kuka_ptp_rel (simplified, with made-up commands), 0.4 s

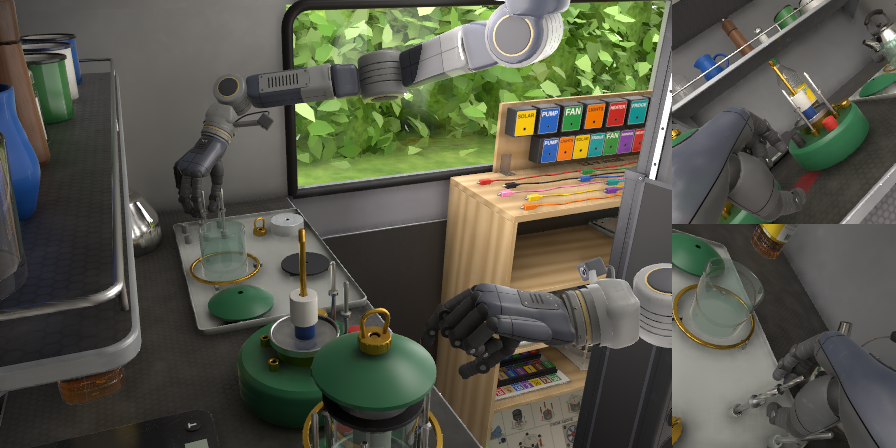R joints 65 71 -76 34 108 -66 -74, 549 -539 70, 6 4 -100, 86 51 7, 24, tips 15 27 124, 24 66 125, 6 66 125, -10 40 66, -21 39 60. L joints 85 49 -127 111 -39 -10 79, 459 87 88, 52 -37 -77, -63 44 -64, 29, tips 15 -16 124, 15 -77 125, 6 -44 74, -10 -40 66, -21 -39 59. Torso joints 643. Base. Camera 858 524 503, -45 -80 -40, -87 50 0

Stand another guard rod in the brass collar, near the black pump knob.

R: PTP_REL {A1 -0.18, A2 -0.05, A3 0.04, A4 -0.27, A5 0.02, A6 0.05, A7 -0.16}
R: GRIP(14.8)
R: SET_thumb({thumb_x -0.1, thumb_y 3.4, thumb_z 0.0})
R: SET_index({index_x 0.0, index_y -5.4, index_z 0.0})
R: SET_middle({middle_x 0.0, middle_y -5.7, middle_z 0.1})
L: GRIP(28.8)
